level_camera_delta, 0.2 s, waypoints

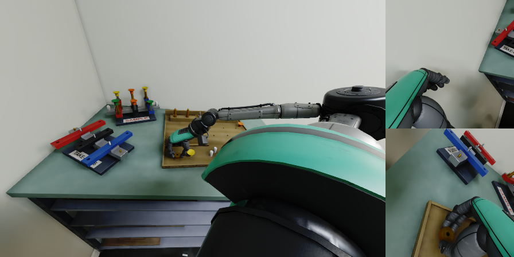R -19 413 376, 0 100 -1, -99 0 12, 19, tips 15 29 124, 24 64 125, 6 63 125, -10 40 62, -21 40 56. L -346 110 -5, 0 100 0, 82 0 -58, 96, tips 15 12 123, 21 -106 124, 4 -106 125, -13 -107 122, -28 -104 102. Base. Head -55 31. Camera 1302, 6 58 81, 99 -11 0

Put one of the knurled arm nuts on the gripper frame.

R453458505499501500485t501512496i499492498m500493498r500500496l500500497 L500501500500500500500 B500500500
